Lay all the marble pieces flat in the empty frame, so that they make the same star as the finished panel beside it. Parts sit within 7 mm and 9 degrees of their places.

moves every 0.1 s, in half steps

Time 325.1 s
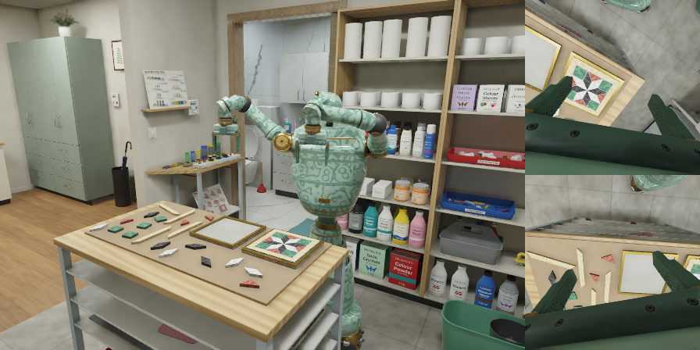C515 R455591694499600499596501472110e473539765 L552591627499600500596501473110e621552641

hold
hold
B503501501
B506502502
R501500498 L501500498 B508503504
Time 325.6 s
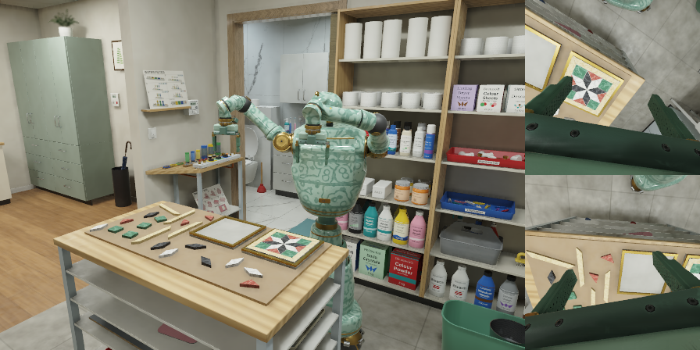C515 R455591693499600499596501472110e473539763 L552591626499600500596501473110e621552640

B510505505
B513506506
B516506507
B518507508
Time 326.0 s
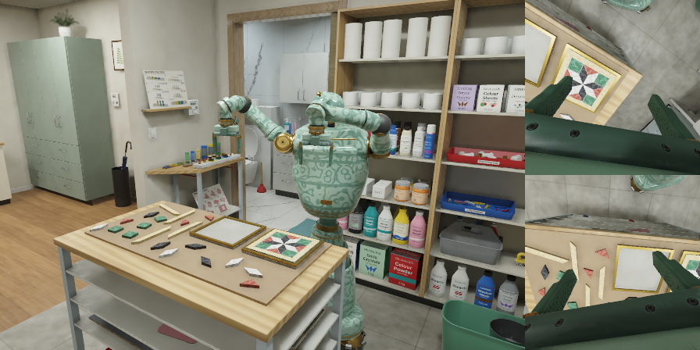C515 R457591684499600499597501474110e474539755 L555591619499600500597501475110e624552634

B520508508
B522509509
B523510510
B525510511
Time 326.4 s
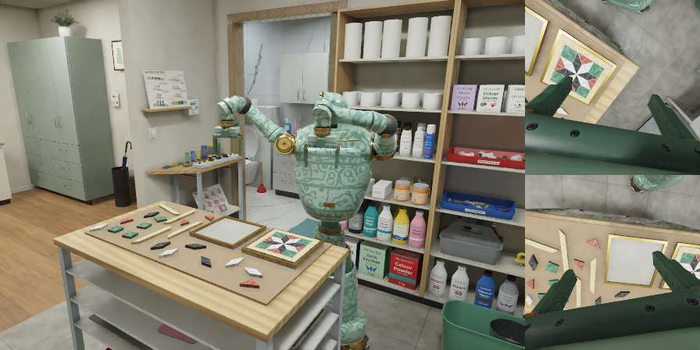C515 R460591670499600499597501477110e474539741 L560591607500600500597501478110e628552625

B526510511
B527511512
B528512512
B529512512
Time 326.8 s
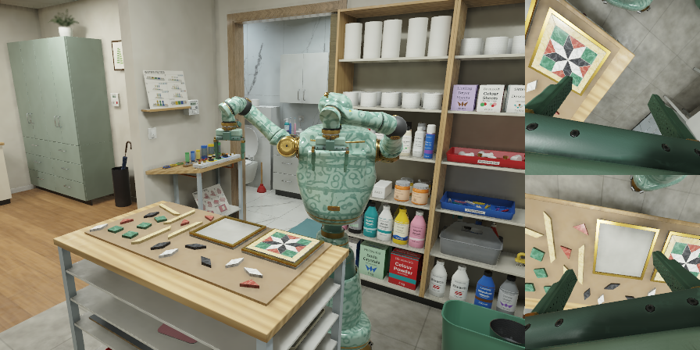C515 R463591653499600499598501480110e476539724 L566591593500600500598501481110e633552614

B529512513
B529512513
B529512513
B529512512
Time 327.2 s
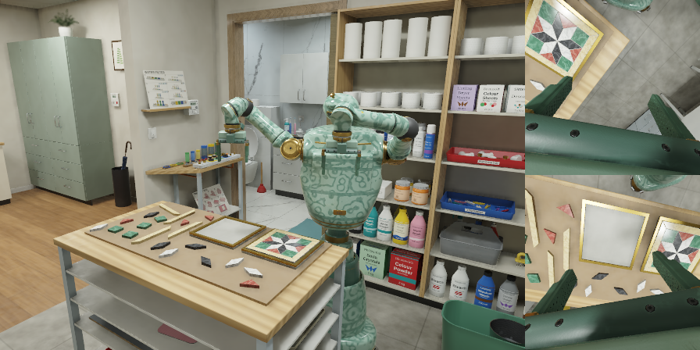C515 R468591636499600499599501484110e478539706 L572591580499600500599501485110e640552602

B528511512
B527511512
B526511511
R501498502 B525510510
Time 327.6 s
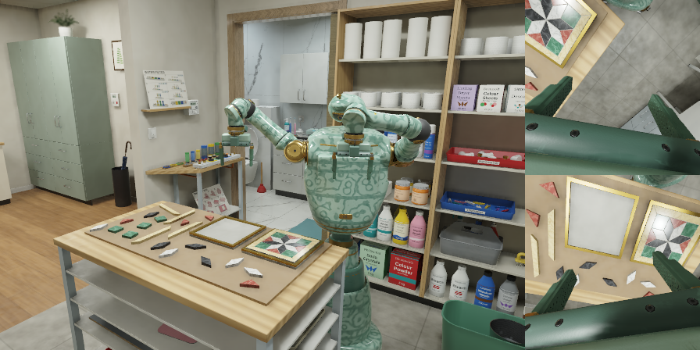C515 R474591616499600499599501488110e481539689 L580591565499600500599501489110e646552590

B523509510
B521509509
B519508508
B517507507
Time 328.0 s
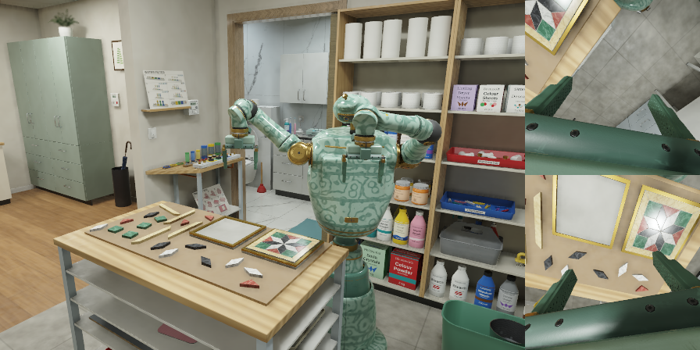C515 R479591603499600499600501491110e483539676 L586591554499600500600501491110e652552582

B514506507
B512505506
B510504504
B508503503
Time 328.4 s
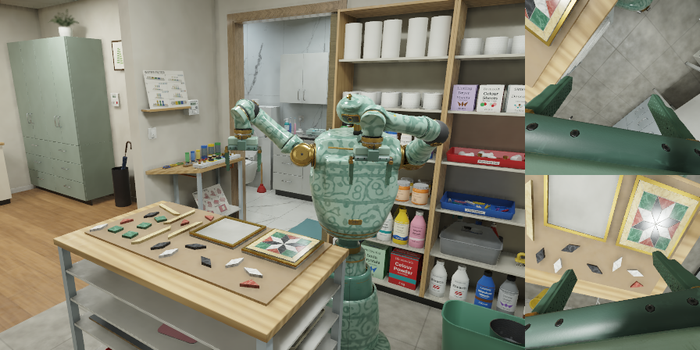C515 R482591596499600499600501492110e485539668 L590591549499600500600501493110e655552577

hold
B502500501
hold
hold
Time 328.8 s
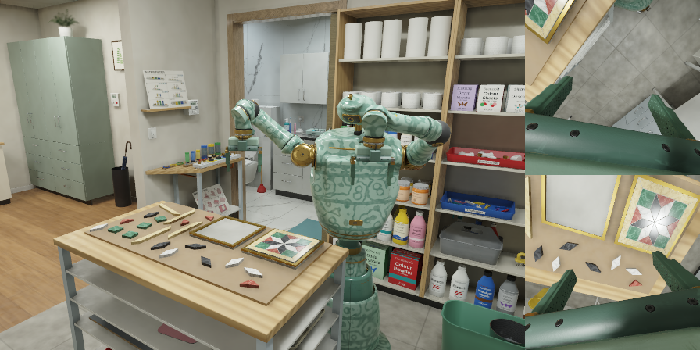C515 R482591593499600499600501493110e485539666 L591591547499600500600501494110e656552576

hold
hold
hold
hold
R498500501499500498500
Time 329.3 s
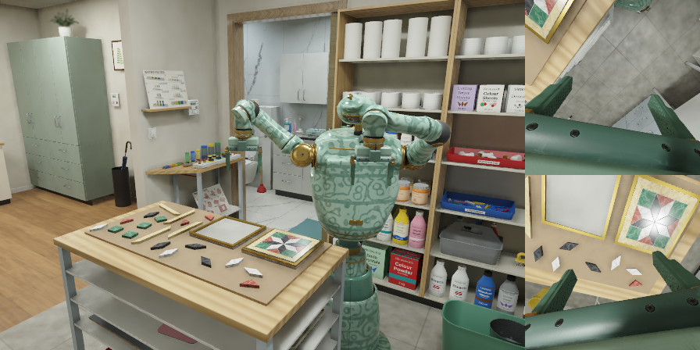C515 R482591593499600499600501493110e485539666 L591591547499600500600501494110e656552576

R490504501497500497500
R475512501493498492500
R465522500490496486500
R454532499487494483500e467552514
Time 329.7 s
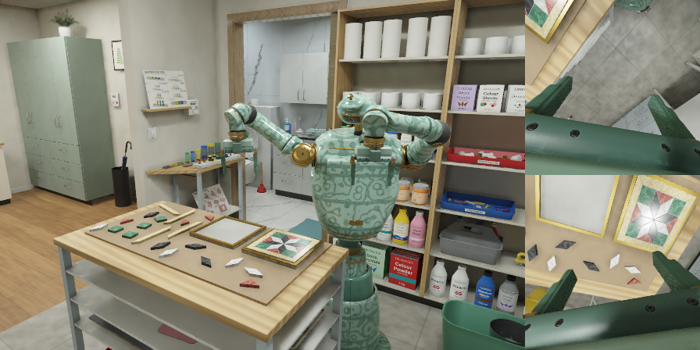C515 R477594593506600494600494494110e481545668 L591591547499600500600501494110e656552576

R448546494484492480500
R451562487483488478500
R455580480483482478500
R464596469483478478500e460604478
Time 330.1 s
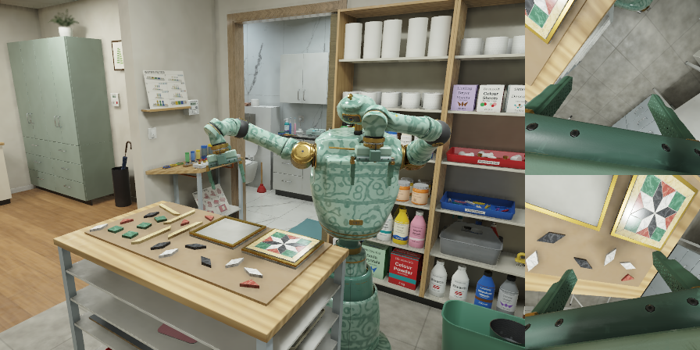C515 R468605591522596485598479504110e472562669 L591591547499600500600501493110e656552576

R478608452481472478500e464614461
R498616436482464482500e472608439
R519616422483458486500e483594420
R540608407483452492500e492586402
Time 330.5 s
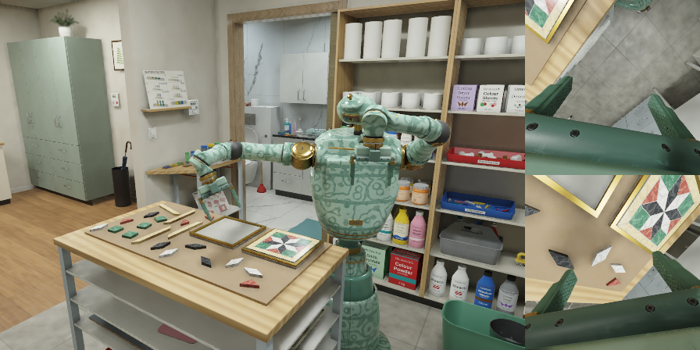C515 R465632577543588481587465535110e466585655 L591591547499600500600501493110e656552576

R556596398484448501500e505566388
R564576392484442509500e519542380
R566554391486440517500e532520372
R564536396488442522500e542502378
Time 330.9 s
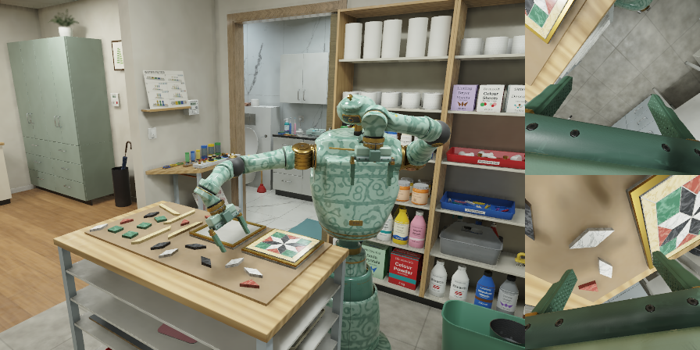C515 R476649557547588490568471567110e470596629 L591591547500600500600501494110e656552576

R556516405489446526500e548484386
R546500414492452531500e554470399
R534484423495460535500e556462413
R522474433495466535500e554460428
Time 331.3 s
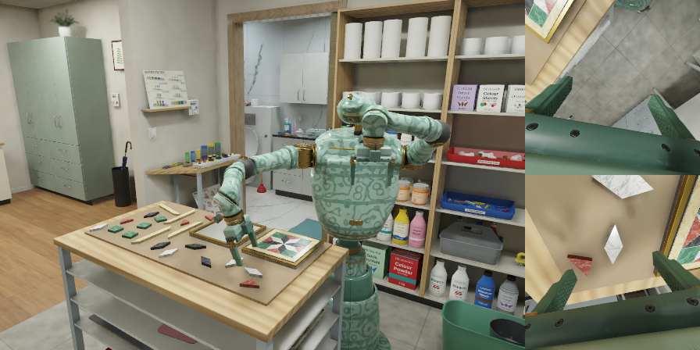C515 R489651534527596501538489592110e482591606 L591591547499600500600501493110e656552576

R513466444495472533500e548460442
R507462452496478528500e545460456
R502464464497484524500e538464466
R500470473497488520500e529476477
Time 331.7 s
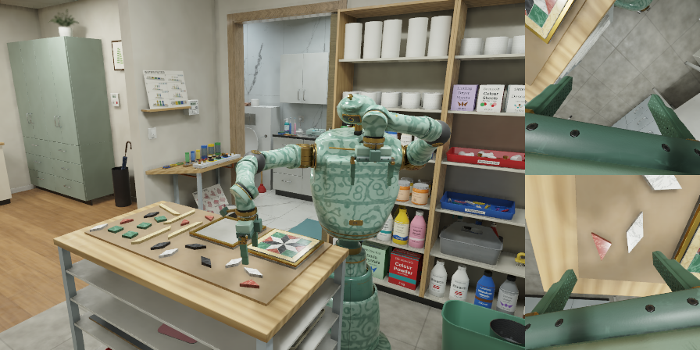C515 R490644524506600501522498597110e492582595 L591591547499600500600501494110e656552576

R501480483498492513500e517486487
R500490494e505494496
Re500498500
hold
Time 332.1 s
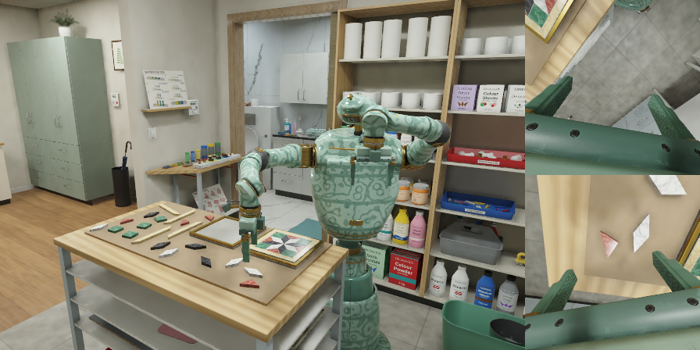C515 R490641521500600500519500598110e495581593 L591591547499600500600501494110e656552576

hold
hold
hold
R500504500 L523500500
R500510500498500501460 L551498496
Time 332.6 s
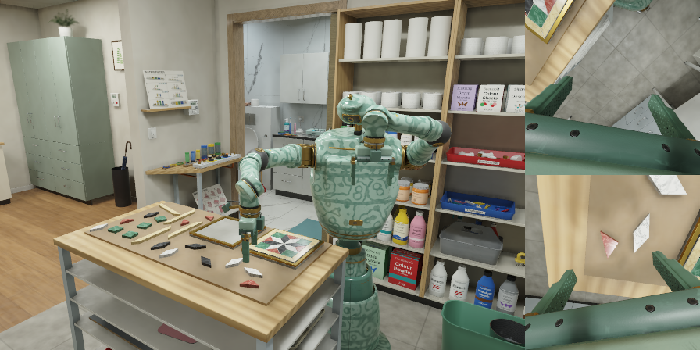C515 R490642521500600500519500598110e495581593 L593592547500600500600500493110e658552576

R502514501498500501460 L583498493
R501520502498500501460 L605498490
R500524500500500500478 L618498489
R502524499 L626498489
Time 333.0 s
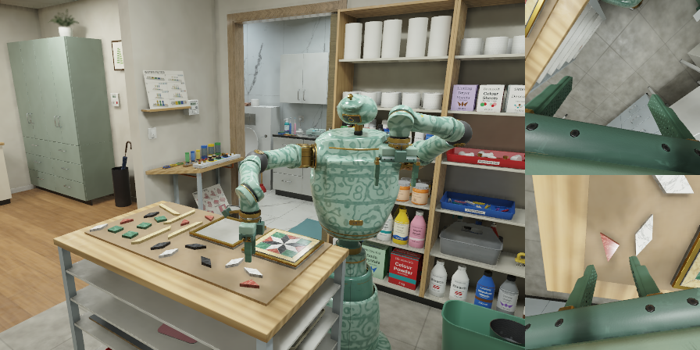C515 R490645521500600499519501598048e494583593 L611591545499600500600501493110e678553576

R502526499 L630498489e604514522
R500526500 L632498489e597518526
R500526500 L630500489e590522530
R500524500498502501500 L626500490e581520535
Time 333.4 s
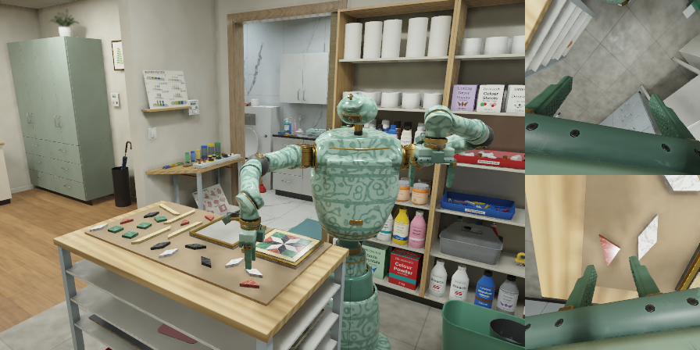C515 R490651521500600500519500598048e495586592 L639591543499600500600501493110e700557582

R500522500 L618498491e568518534
R499522502 L604496491
R499526502 L579498494
R500530500 L555500496
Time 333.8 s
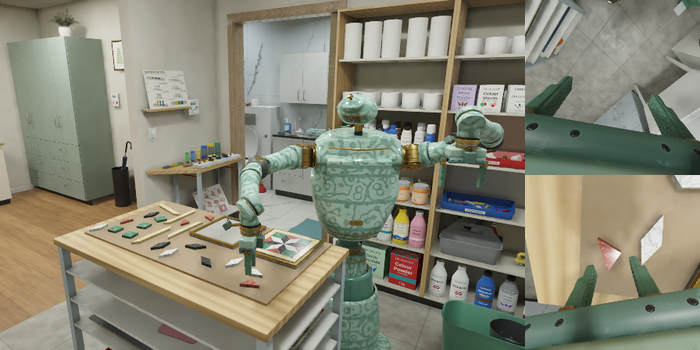C515 R490658521500600499520501598048e495589592 L664592540498600500600502493110e713561589

R500520500 L529500498
R500506500
L501498502499500498500
hold
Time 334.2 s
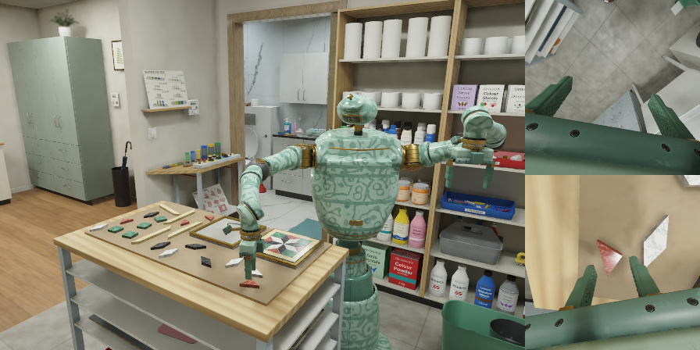C515 R490660521500600499520501598048e496591592 L668592540499600500600501493110e714561590

hold
hold
R500520500
R498540501
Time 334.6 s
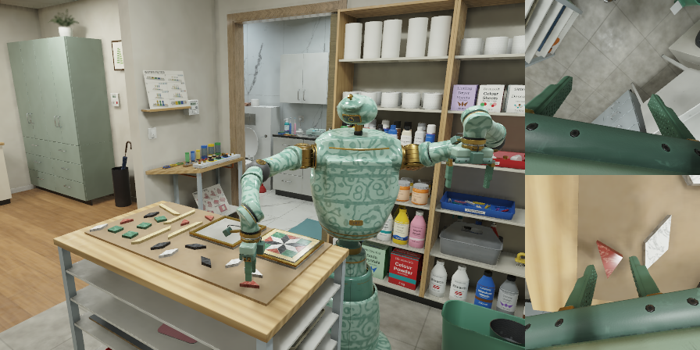C515 R490662521500600499520501598048e496592592 L668592540499600500600501493110e714561590

R499538502502500499500
R501522502
R502508499
hold
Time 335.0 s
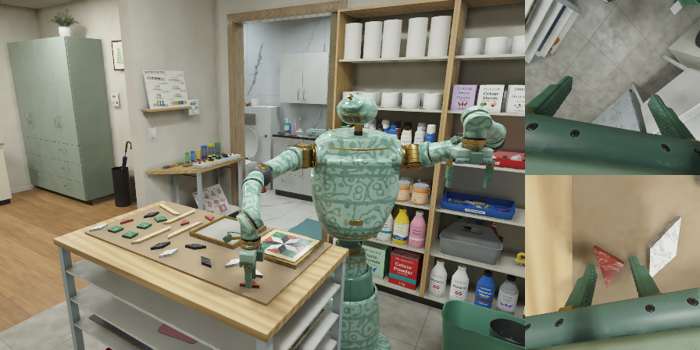C515 R490668521500600500520500598048e498595590 L668592540499600500600501493110e714561590

hold
R498498501500500500477
hold
R501500502
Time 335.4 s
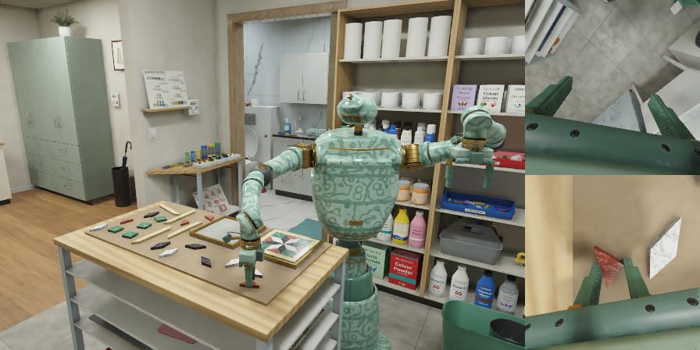C515 R490668520500600500520500598033e498595590 L668592540499600500600501493110e714561590

hold
hold
hold
R500474500498500501490e493478504
R499450504e482462511
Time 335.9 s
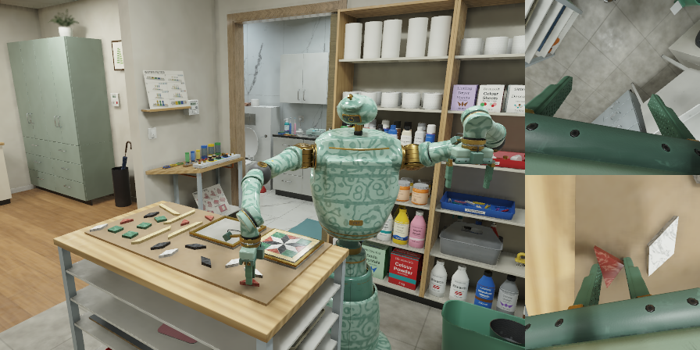C515 R490666520500600499520501598032e497593591 L668592540499600500600501493110e714561590

R492450523500502500500
R482464545502506499500
R470478569499508498500
R464488592499510498500
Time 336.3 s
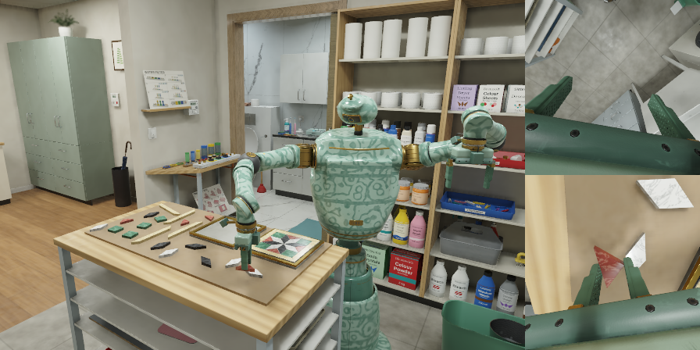C515 R487658529500600499523501597032e486586601 L668592540499600500600501493110e714561590

R458494606502512499500 L499498502
R456498613502514499500
R456500615502514499500
R454500615502514499500
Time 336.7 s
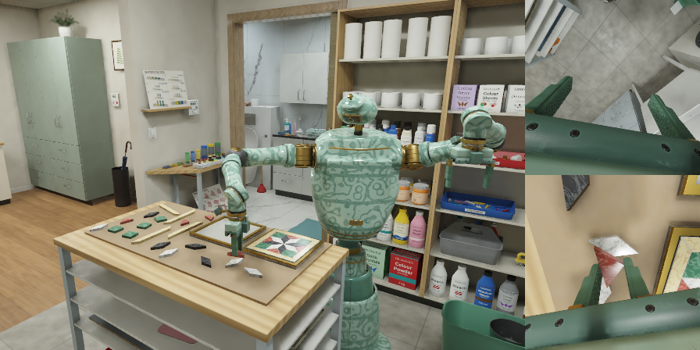C515 R476657556500600498534502594032e472585624 L668592540499600500600501493110e714561590

R454500613502514499500
R454502615502514499500
R454500615502514499500
R454500613502514499500
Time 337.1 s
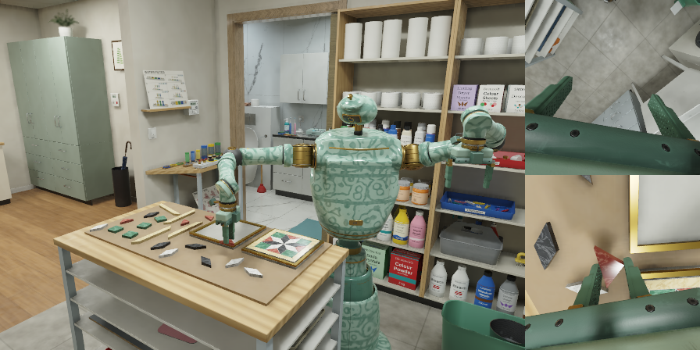C515 R467658578500600499543501590032e466590650 L668592540499600500600501493110e714561590

R454500613502514499500e510536614
R454500613502514499500
R459504603502512499500
R462508592502510499500
